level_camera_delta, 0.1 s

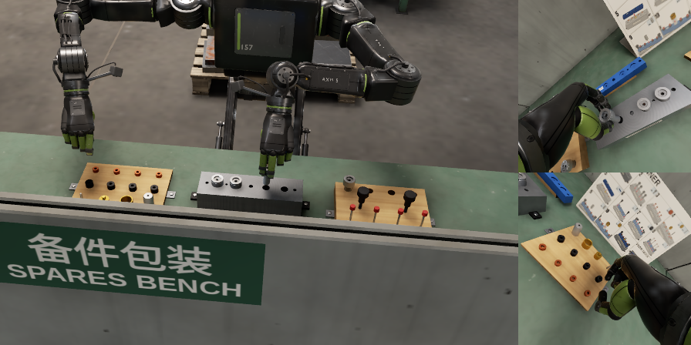R -390 977 1128, 0 100 0, 19 0 -98, 12, tips 17 28 106, 18 66 108, 6 43 74, -10 40 66, -22 39 60. L 58 942 1039, -1 100 3, 7 -3 100, 22, tips 15 -27 124, 23 -64 125, 5 -65 125, -10 -43 56, -20 -38 54. Base. Camera 1869, 3 68 73, 100 -4 0

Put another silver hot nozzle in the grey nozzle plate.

R500500500t500500500i500500500m500501500r500500500l501500499 L499504499503500496485t502475491i498512496m500513494r500501500l501500500 B500500500
